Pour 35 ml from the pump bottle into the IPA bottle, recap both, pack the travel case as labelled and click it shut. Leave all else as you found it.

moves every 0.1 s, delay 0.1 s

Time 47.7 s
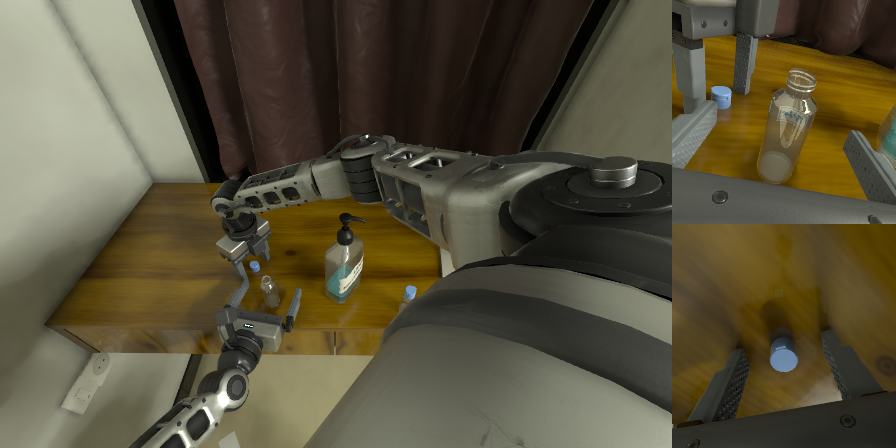C545 R456645356501600500556500583064e520561339 L471637337518517597598500482110e436590228 E452545

R500491500500501500500 L499497493
R503481499500506500500 L497492485e487501484
R509470498500514500500 L494486476e480502474
R515465496500525500500 L488480473501500500500e475499470
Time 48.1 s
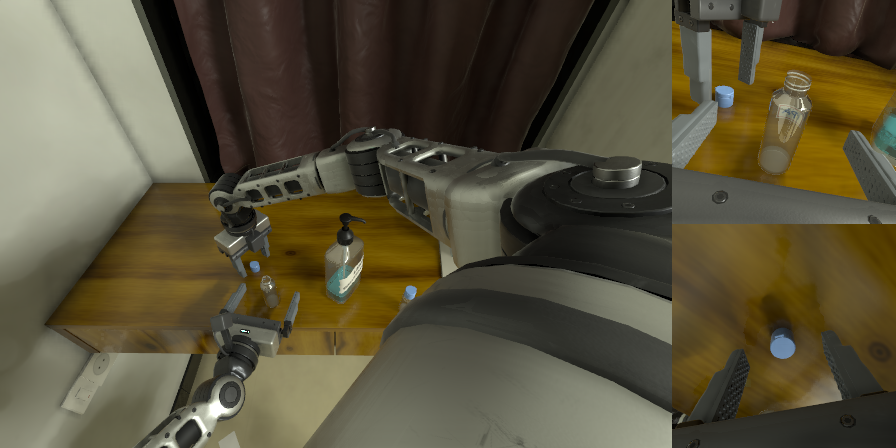C545 R457639355500600500561500579064e521559340 L470634333518517597598500482110e433591224 E452545

R521466495500536500500 L478474477504500499500e472494472
R525470494500541500500 L469470487507500499500e472488480
R527471494500543500500 L464470496508500499500e475484488
R527470493499544500500 L464472501508500499500e478482495
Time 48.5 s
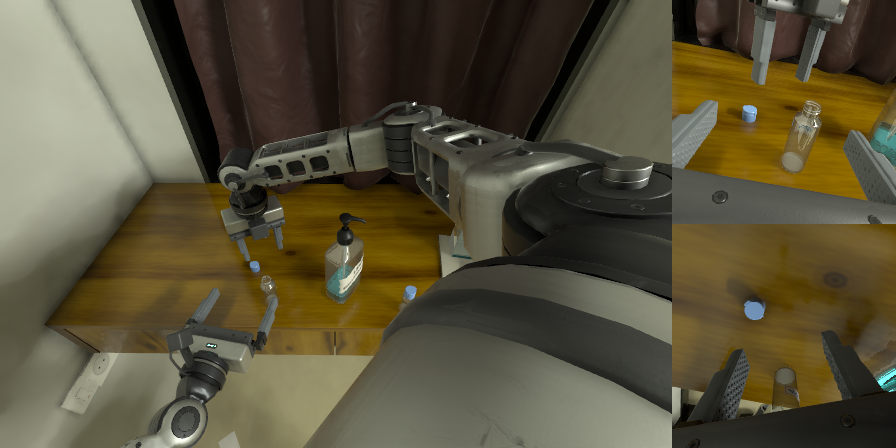C545 R466625353500600500593500537064e534553345 L460623324518511598598500482110e422588213 E452545

R526471493499544500500 L466474502507500499500
R526471494500544500500 L473480501506500499500
R526470494500544500500 L482487501504500499500
R526470493499543500500 L491493501
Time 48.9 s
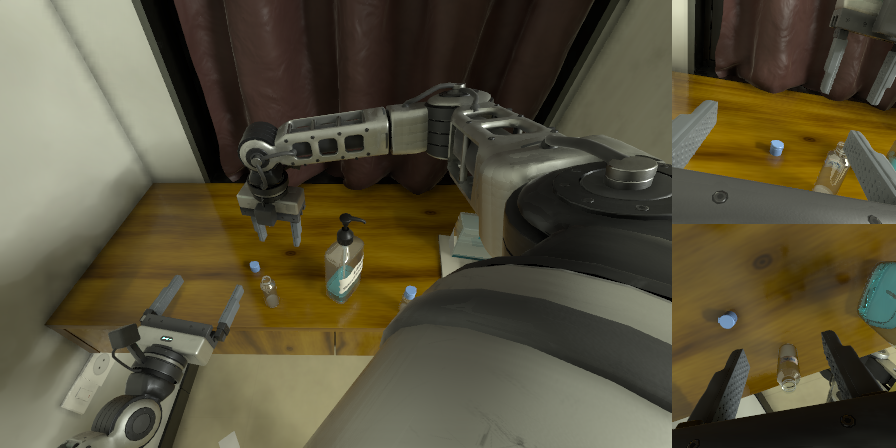C545 R478612350499600500596501472064e548548346 L446614325518501598598500482110e413581211 E452545

R526471493499543500500
R526471494500544499500 L499500500
R526471494500544499500
R526471493499544500500
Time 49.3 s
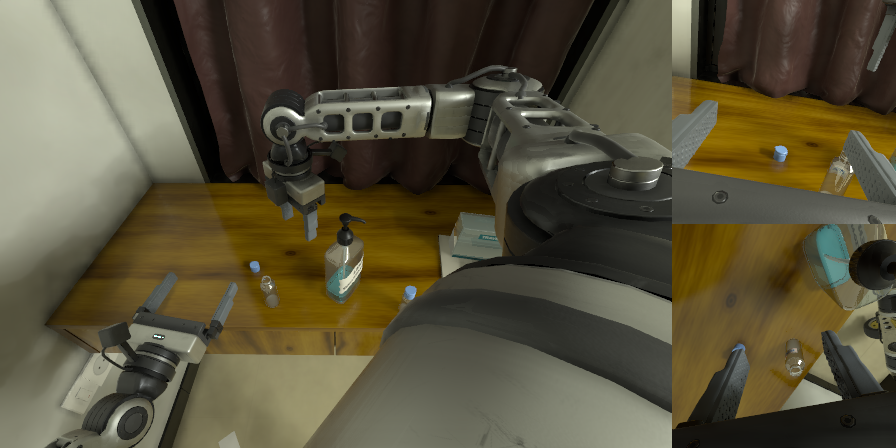C545 R489599347500600501560501420064e560543345 L445612325518500598598500482110e412580211 E452545

R526471493499544500500
R526471494500543500500
R526471494500543499500
R526474494499542499500
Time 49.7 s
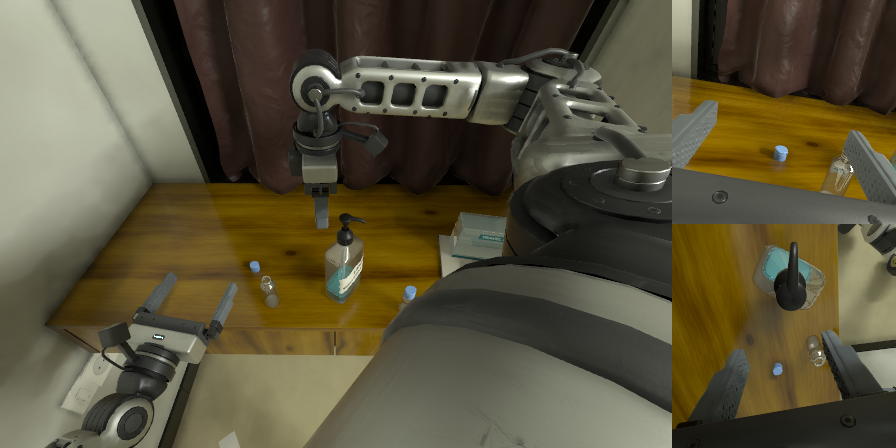C545 R501586344499600501499501400064e571537341 L445612325518500598598500482110e412580211 E452545

R524480494499541500500
R518491495500531500500
R510504497500516500500
R503509499500505500500
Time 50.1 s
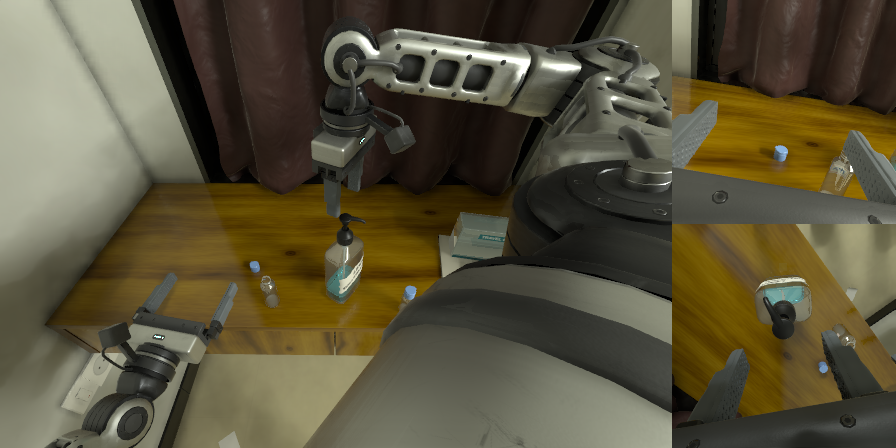C545 R509580342499600500450500413064e581534336 L445612325518500598598500482110e412580211 E452545

hold
hold
hold
R500507500
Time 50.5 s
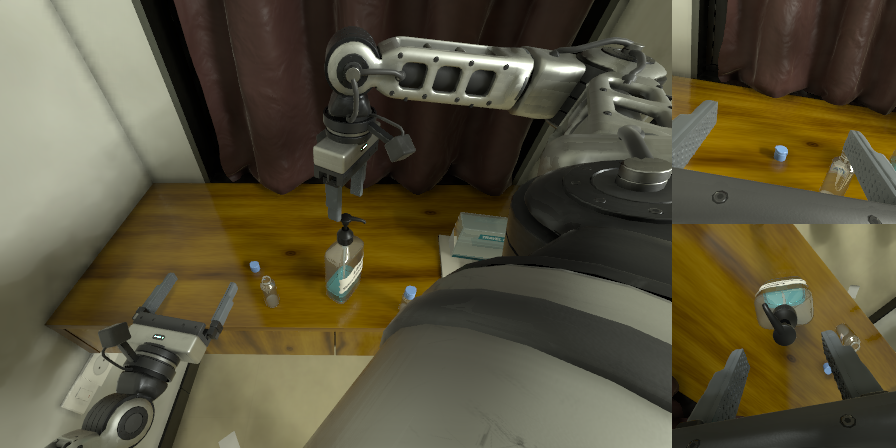C545 R510582342499600500448500415064e582534336 L445612325518500598598500482110e412580211 E452545

R500515500
R500525499
R500532500
R500534500
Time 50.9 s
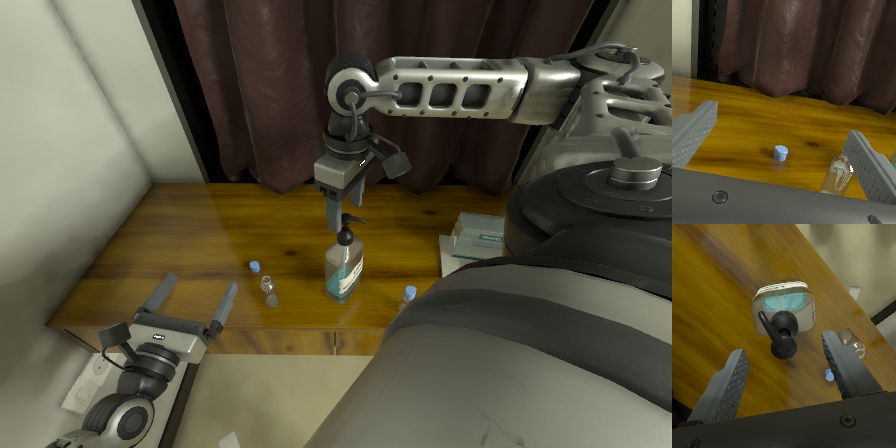C545 R510590342500600500448500414064e582534335 L445613325518500598598500482110e412580211 E452545

R500531500
R500523500
R500515500
R500507500
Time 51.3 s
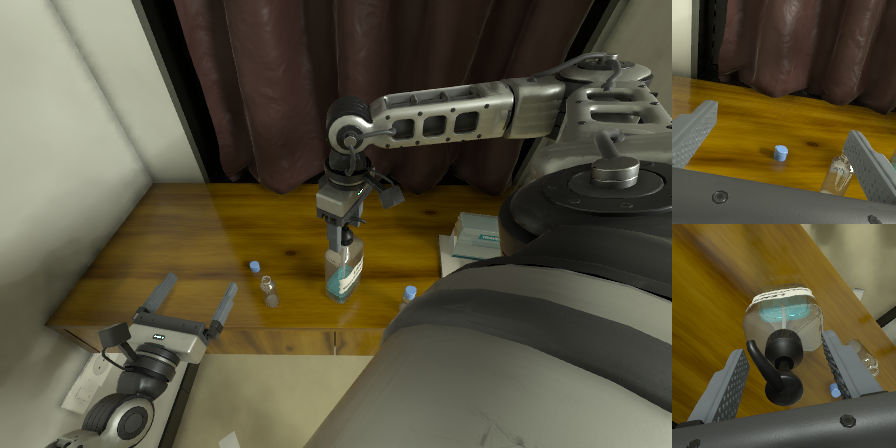C545 R510602342500600500448500414064e581536336 L445613325518500598598500482110e412580211 E452545

hold
hold
R501500500
R501501500
hold
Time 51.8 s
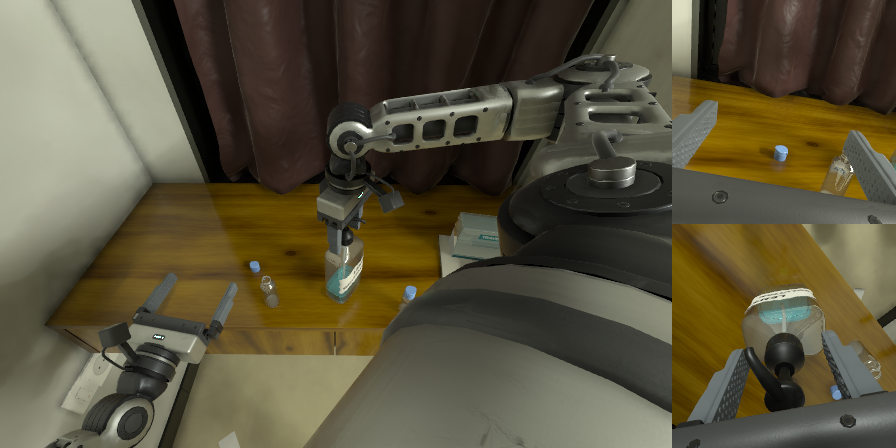C545 R510603342499600500448500414064e581537336 L445613325518500598598500482110e412580211 E452545

hold
hold
R500500500500501500460
R500500500500501500460
R500500500500500500461
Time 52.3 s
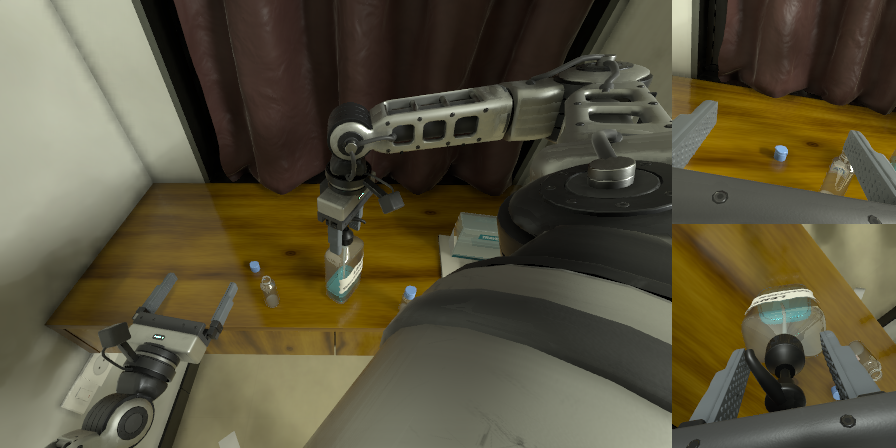C545 R510603341499600500448500415046e582537336 L445613325518500598598500482110e412580211 E452545

hold
hold
hold
R500496500500500500490
R499490500
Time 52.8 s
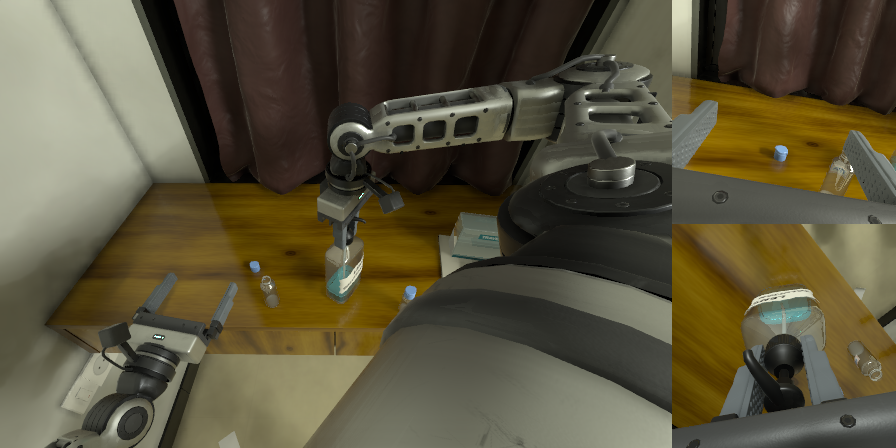C545 R510603341500600500448500415030e582537336 L445613325518500598598500482110e412580211 E452545

R492483503500504500500
R481476507500509500500e483499511
R469475512500515500500e471502516
R459480517500520500500
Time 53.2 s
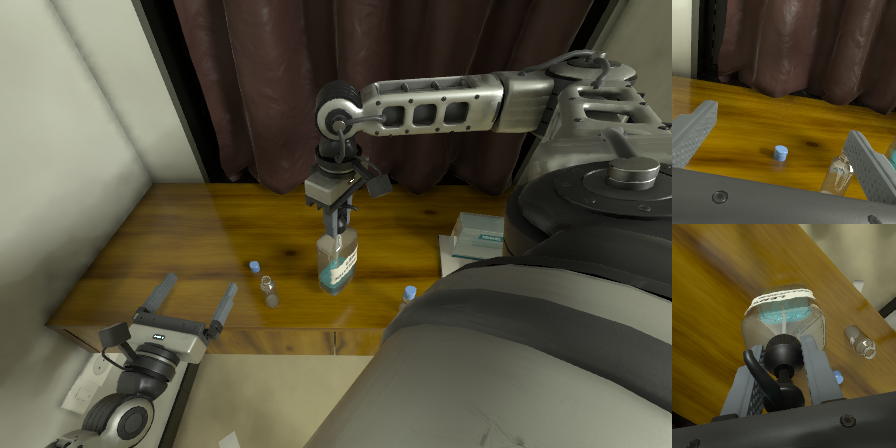C545 R505595344500600500440500420030e578536338 L445612325518500598598500482110e412580211 E452545

R453486518500523500500
R451486517500524500500
R451486511501525500500
R450486504501525500500
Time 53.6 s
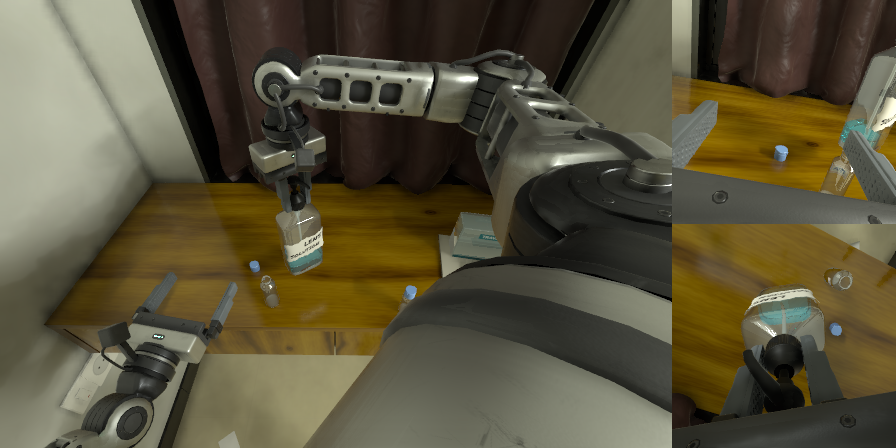C545 R485588351500600499416500445030e559539345 L445612325518500598598500482110e412580211 E452545

R450486494501525501500
R452486484500525501500
R454487477500525500500
R455488475500524500500
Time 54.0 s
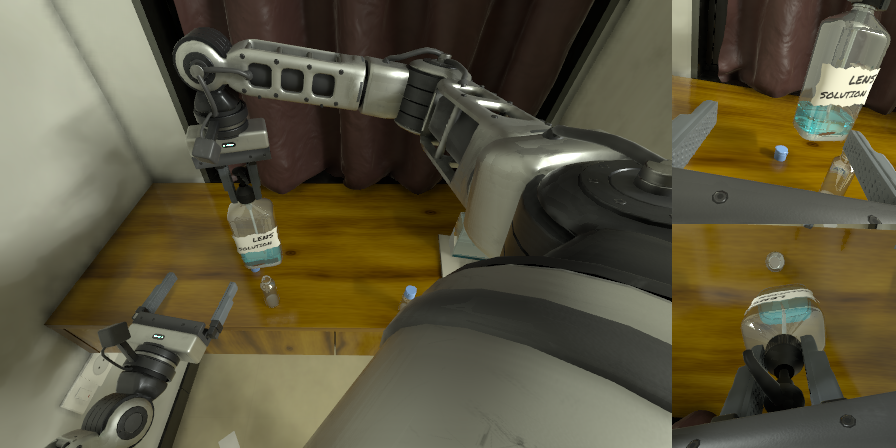C545 R464582347500600500402500480030e537539347 L445612325518500598598500482110e412580211 E452545

R460500477500521500500
R468520482500517501500
R480536489500512501500
R492542495
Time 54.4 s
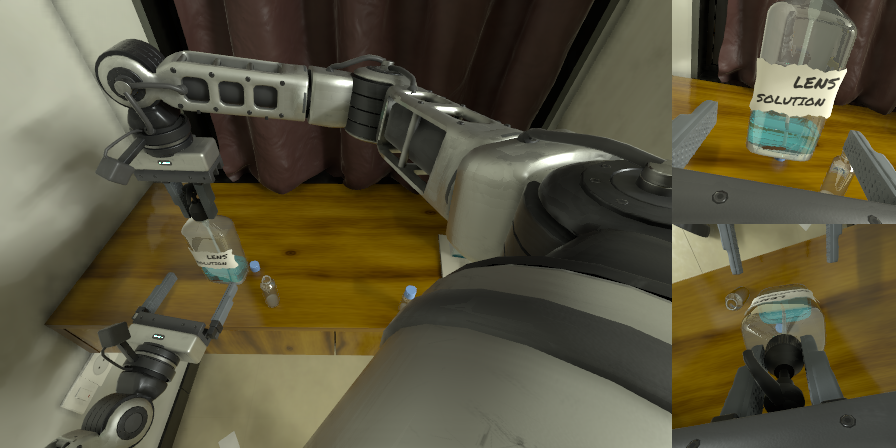C545 R448586338500600500400500509030e520540345 L445612325518500598598500482110e412580211 E452545

R499537499
R500525500
R500515500
R500511500
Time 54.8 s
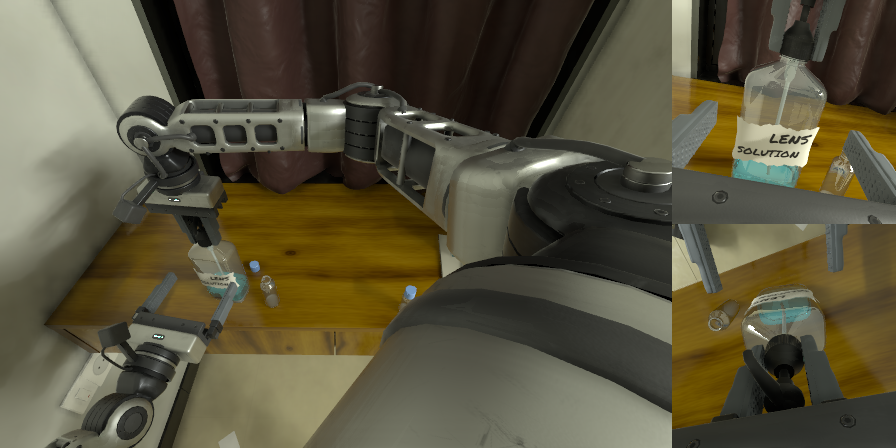C545 R446600337500600500401500511030e518547343 L445612325518500598598500482110e412580211 E452545

R500507500
R500502500
hold
hold
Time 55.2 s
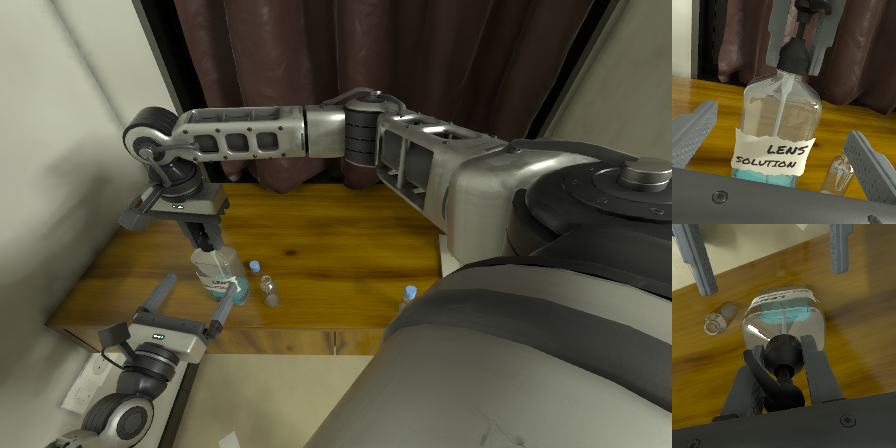C545 R446603337500600500401500511030e519549343 L445612325518500598598500482110e412580211 E452545

L501500505
L502500511
L503499519
L504499525
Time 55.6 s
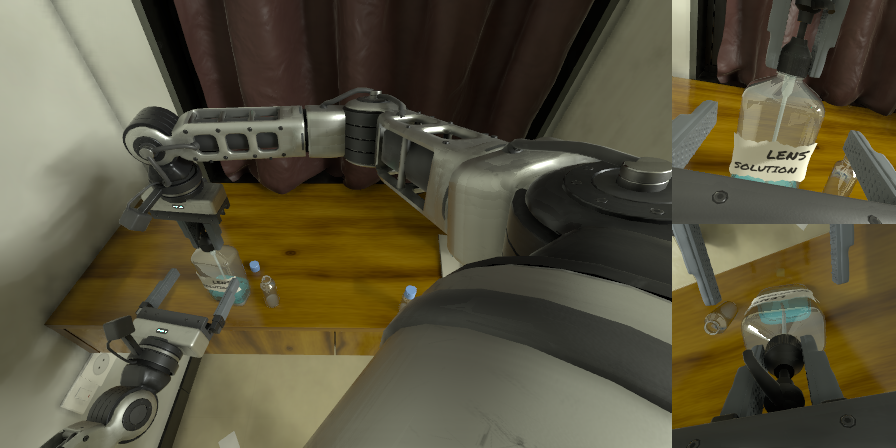C545 R446603338500600500401500511030e519549343 L445612328518500598598500482110e413580213 E452545

L504499528
L504500527
L503500521
L503500514
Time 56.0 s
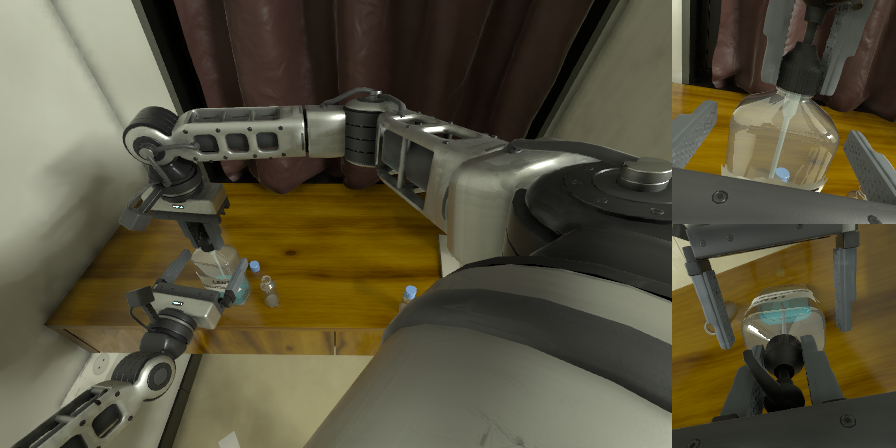C545 R446603338500600500401500511030e519549343 L447612340518500598598500482110e418579223 E452545

L501500507
L500500502
hold
hold
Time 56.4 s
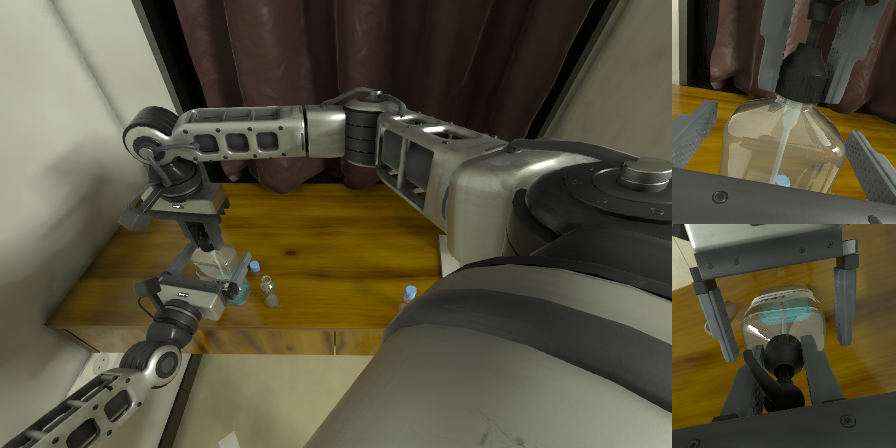C545 R446603338500600500401500511030e519549343 L448612343518500598598500482110e420579227 E452545

L500500500500500500464
hold
hold
hold
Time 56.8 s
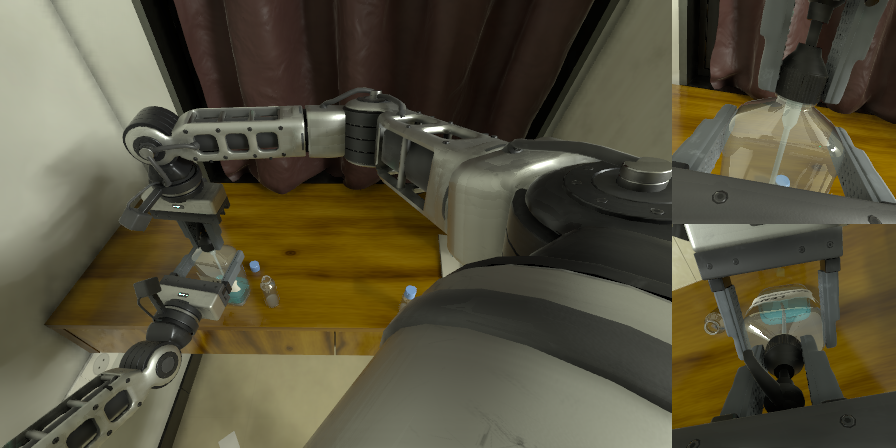C545 R446603338500600500401500511030e519549343 L448612343518500598598500482080e420579227 E452545

R500500500500498500500
R500500500500489500500 L500500500500500500492
R500500500500477499500
R501499499500463499500 L501500499500501500504
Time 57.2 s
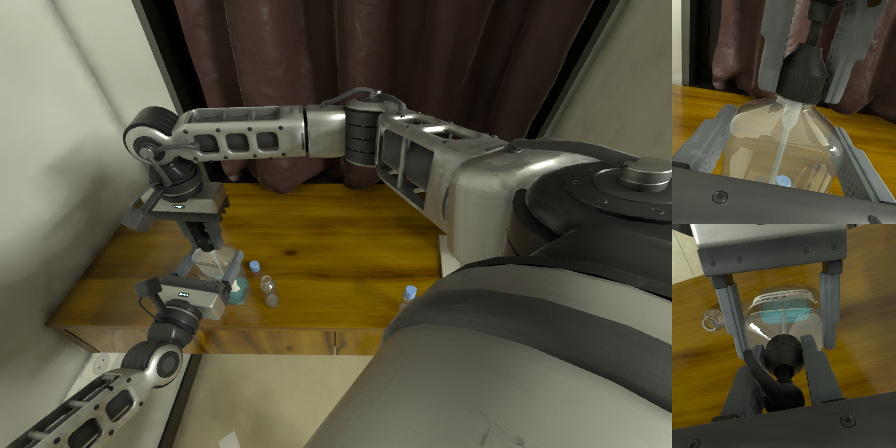C545 R446603338500600500400500501030e519548343 L447612343516500599599500484079e420579227 E452545

R501499499500453500500
R501499500500448500500
R500499500500448500500
R500499500500448500500
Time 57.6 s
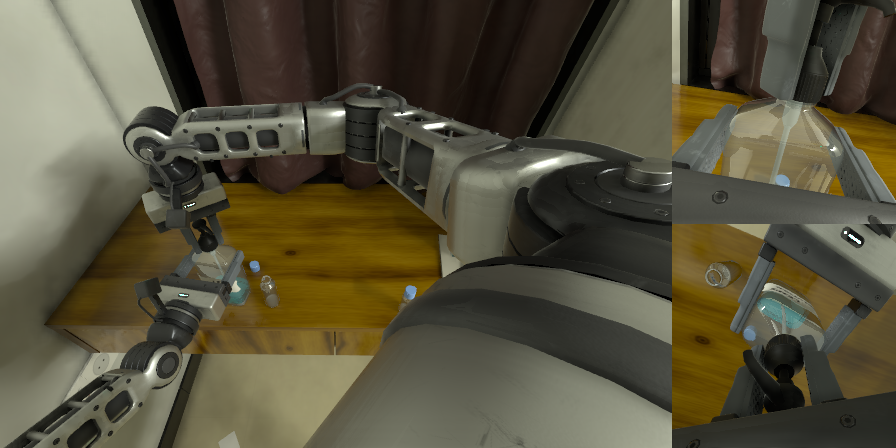C545 R447603338500600500422500438030e519547343 L448612343517500598598500483079e420579227 E452545

R500499500500448500500e499493501
R500499500500449499500
R500499500500449499500
R500500500500449499500
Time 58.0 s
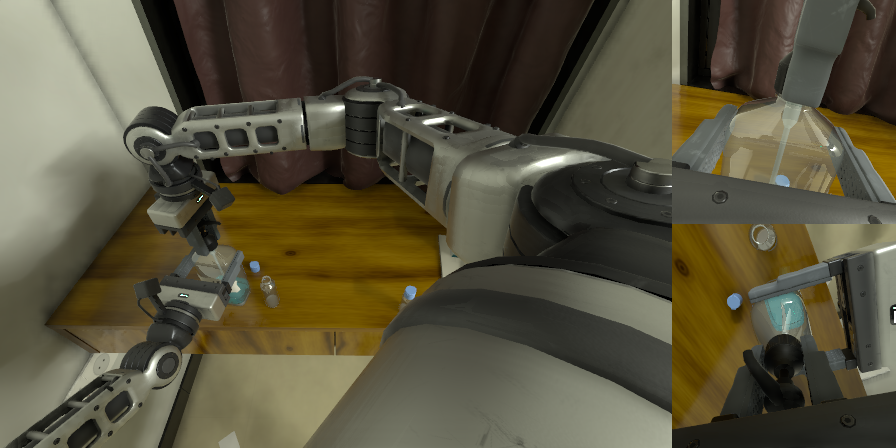C545 R446603338500600500487500401030e519545343 L448612343517500598598499483079e420579227 E452545

R500499500500449500500
R500499500500449500500
R500499500500448499500
R500499499500448499500
